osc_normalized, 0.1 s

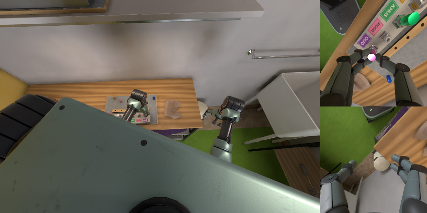R 453 -207 163, 0 0 -100, 32 95 0, 80, tips 0 -49 146, 12 48 146, -12 48 146. L 356 249 102, 0 0 -100, 44 90 0, 6, tips 0 11 144, 12 -14 146, -12 -10 145. Base. Head 22 64. Camera 108 23 865, 40 16 -90, 37 -93 0

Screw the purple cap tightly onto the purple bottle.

[0.000, 0.000, 0.000, 0.000, 0.000, 0.000, -0.27, 0.000, 0.000, 0.000, 0.000, 0.000, 0.000, 0.000, 0.000, 0.000, 0.000, 0.000, 0.000, 0.000, 0.000, 0.000, 1.00, 0.000, 0.063, 0.025, 0.000, -0.063, 0.019, 0.000, -0.044, 0.013, 0.000, 0.000, 0.000, 0.000, 0.000]
